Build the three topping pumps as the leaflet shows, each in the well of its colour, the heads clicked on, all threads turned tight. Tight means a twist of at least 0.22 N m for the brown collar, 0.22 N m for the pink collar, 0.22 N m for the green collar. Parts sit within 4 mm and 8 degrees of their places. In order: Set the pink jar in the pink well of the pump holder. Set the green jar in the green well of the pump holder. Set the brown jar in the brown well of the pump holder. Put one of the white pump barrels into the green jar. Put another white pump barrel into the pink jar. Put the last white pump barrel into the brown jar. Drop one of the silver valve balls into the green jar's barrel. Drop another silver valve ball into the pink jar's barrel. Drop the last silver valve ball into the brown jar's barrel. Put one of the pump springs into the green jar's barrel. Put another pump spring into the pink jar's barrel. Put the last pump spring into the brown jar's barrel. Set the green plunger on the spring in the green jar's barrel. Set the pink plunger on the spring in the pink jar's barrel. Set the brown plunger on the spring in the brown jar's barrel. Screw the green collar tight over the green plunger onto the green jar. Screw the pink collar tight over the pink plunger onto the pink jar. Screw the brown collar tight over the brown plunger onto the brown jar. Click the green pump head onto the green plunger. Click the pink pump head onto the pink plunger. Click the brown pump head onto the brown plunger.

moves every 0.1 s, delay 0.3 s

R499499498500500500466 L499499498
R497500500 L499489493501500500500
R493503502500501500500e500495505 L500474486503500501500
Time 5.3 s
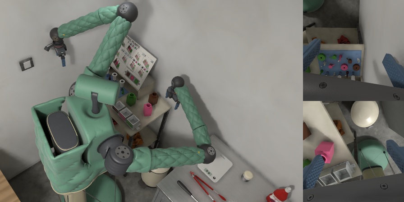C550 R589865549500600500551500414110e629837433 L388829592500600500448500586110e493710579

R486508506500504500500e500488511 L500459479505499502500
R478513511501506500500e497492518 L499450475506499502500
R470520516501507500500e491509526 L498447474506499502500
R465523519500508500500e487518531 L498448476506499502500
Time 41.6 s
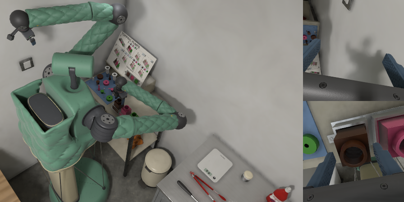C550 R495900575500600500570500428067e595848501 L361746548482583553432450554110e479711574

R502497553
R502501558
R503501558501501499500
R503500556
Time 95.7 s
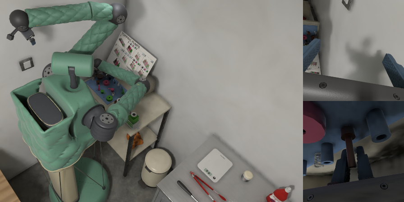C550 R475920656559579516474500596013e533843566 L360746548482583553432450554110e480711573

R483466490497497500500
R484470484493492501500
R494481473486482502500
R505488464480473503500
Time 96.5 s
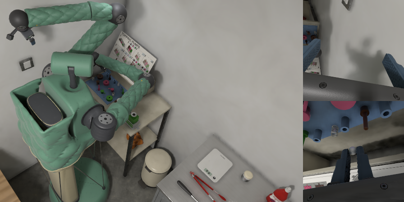C550 R470900646554583515452516586013e540831565 L360746548482583553432450554110e480711573

R513496454478460505500
R514496453480458506500
R514497453482458507500
R515496453483458507500
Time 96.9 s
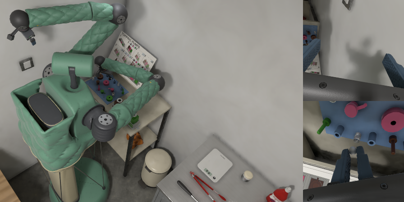C550 R477898626540591511412535533013e560821553 L361746548482583553432450554110e479711574

R515496453485457507500
R514496454486457508500
R513496454488457508500
R513496454490456508500
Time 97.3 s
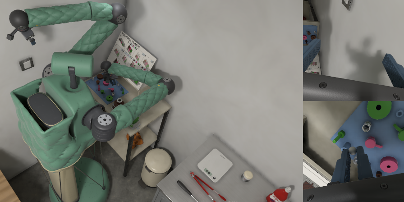C550 R483897607526596508409527469013e576815539 L361746548482583553432450554110e479711574

R514496454491456509500
R513496456493459509500
R510499464495466507500e523498462
R508502472497474506500e515499471
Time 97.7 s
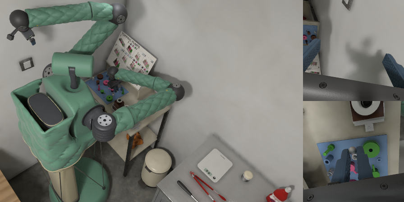C550 R489896588512599504444510417013e589812523 L361746548482583553432450554110e479711574

R504506484498484504500
R501508493499493502500
R499506498
hold
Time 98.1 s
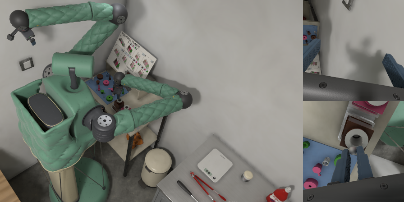C550 R494896575501600501485501401013e596811511 L361746547482583553432450554110e479711574

hold
hold
hold
hold
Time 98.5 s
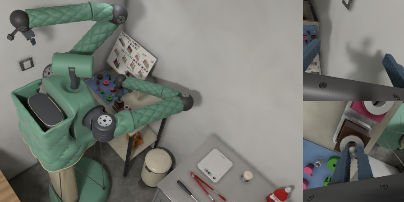C550 R494898574500600500488500401013e597812510 L361746548482583553432450554110e479711574

R498499500
R498499501
hold
hold
hold
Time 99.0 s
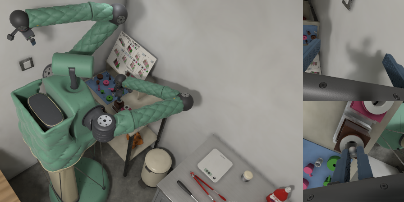C550 R494898574500600500488500401013e596812511 L361746548482583553432450554110e479711574

R499501500
R499503500
R499504500
R500504500500499500510
hold
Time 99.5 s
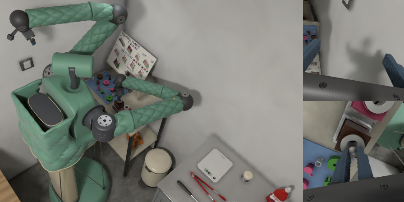C550 R494898575500600500488500401013e596812511 L361746548482583553432450554110e479711574

R499500500
hold
R499498500
R499493500
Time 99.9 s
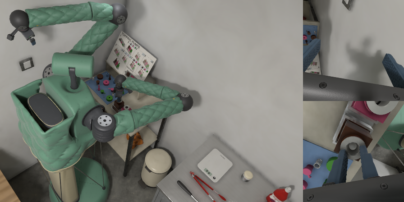C550 R494900575500600500489500401023e596814511 L361746548482583553432450554110e479711574

R498489502500498500508
R495491511500492500500
R491496521500484500500
R486500535500475499500
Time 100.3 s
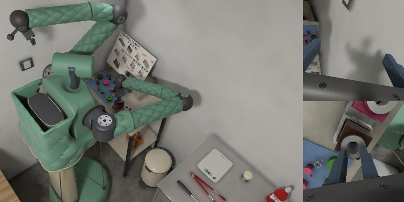C550 R493898575500600500490500400023e596812511 L361746548482583553432450554110e479711574

R482503545500468499500
R479506550500465500500
R480510550500464500500e474502538
R483519544501468500500
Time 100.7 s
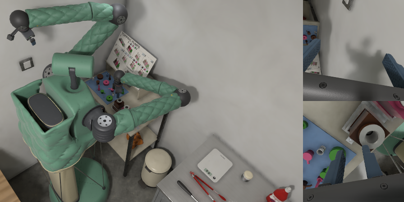C550 R489898588500600500523500403031e589811522 L361745548482583553432450554110e479711574

R487527533501475500500
R491532521501483500500
R496529510501491500500
R499522502
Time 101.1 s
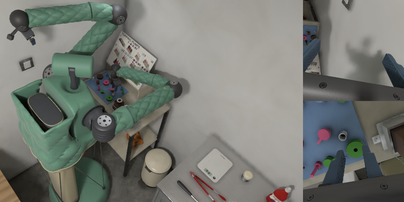C550 R481906607500600499563499422031e578814537 L360746548482583553432450554110e479712574

R500513499
R499505499
R499501499500500500500
hold
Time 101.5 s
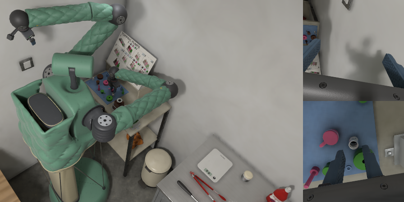C550 R480916610500600500569500427031e576820539 L361746548482583553432450554110e479712574

hold
R500499499
hold
R501499498
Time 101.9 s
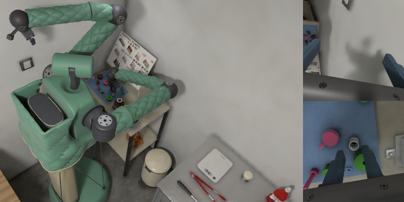C550 R480917610500600500569500428031e575821539 L360746548482583553432450554110e479712574

hold
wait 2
R500503499
R500507499
R500513498
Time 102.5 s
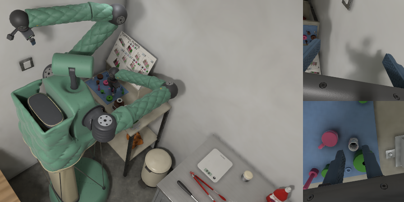C550 R480917610500600500569500427031e575821539 L361746548482583553432450554110e479712574

R500515498 L500499498
R500513499
R500508499
hold
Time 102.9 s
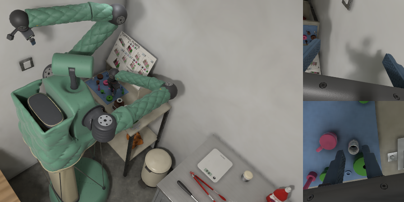C550 R480921609500600500569500427031e575823539 L361746548482583553432450554110e479712574

hold
hold
R500499499500500500486
hold
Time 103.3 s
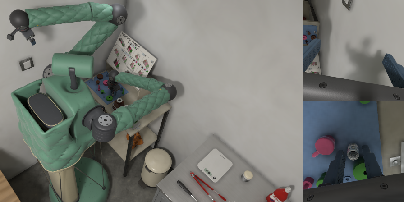C550 R480924609500600500569500427031e575825539 L361746548482583553432450554110e479712574

hold
hold
R500495499
R499489499
R499479499
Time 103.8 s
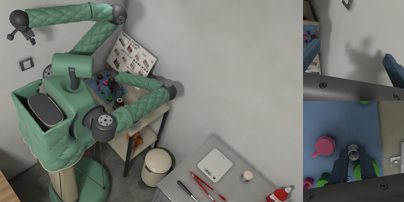C550 R480924610500600500569500427020e575826539 L361746548482583553432450554110e479712574

R500468499
R501459498
R502455496
R505456490
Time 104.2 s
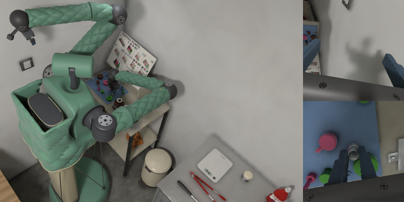C550 R480917610500600500569500428020e576821539 L361746548482583553432450554110e479712574

R510458483
R516467472
R524476462e527484464
R529487455e530488457
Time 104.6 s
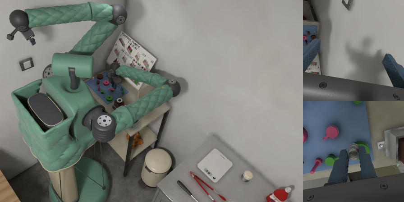C550 R482900606500600500569500427020e580811535 L360746548482583553432450554110e479712574

R530494452e529493454
R530497452e528497451 Le508509506
R529499452e526500450
R530499452e526498446
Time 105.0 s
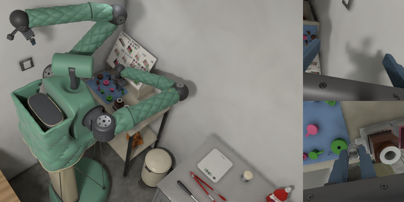C550 R494893590500600500569500427020e592804519 L361746548482583553432450554110e479713574

R528501453e523500446
R529497453e521496443
R529499453e519496441
R528499455
